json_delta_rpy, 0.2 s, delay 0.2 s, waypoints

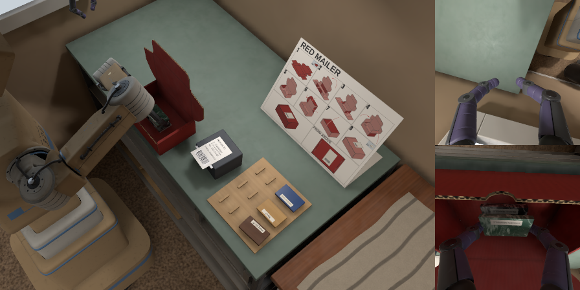R 467 -74 807, 41 -2 -91, 5 100 0, 78, tips 0 -50 146, 0 44 146. L 493 337 991, 8 -6 -99, -96 -26 -7, 30, tips 0 23 146, 0 -23 147. Base. Camera 60 -880 1985, 35 41 -84, 75 -66 0

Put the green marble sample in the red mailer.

{"right": {"position": {"x": -0.5, "y": -0.8, "z": -13.0}, "rotation": {"roll": 0.1, "pitch": -0.1, "yaw": 0.2}, "grip": 0.50, "thumb": {"thumb_x": 0.0, "thumb_y": 37.2, "thumb_z": -7.2}, "index": {"index_x": 0.0, "index_y": -53.4, "index_z": -18.9}}, "left": {"position": {"x": -0.6, "y": 1.1, "z": -0.1}, "rotation": {"roll": 0.1, "pitch": -0.1, "yaw": 0.3}, "thumb": {"thumb_x": 0.0, "thumb_y": 0.0, "thumb_z": 0.1}, "index": {"index_x": 0.0, "index_y": 0.1, "index_z": 0.1}}, "base": {"forward": 0.2, "left": -0.3, "turn_left": 0.0}}
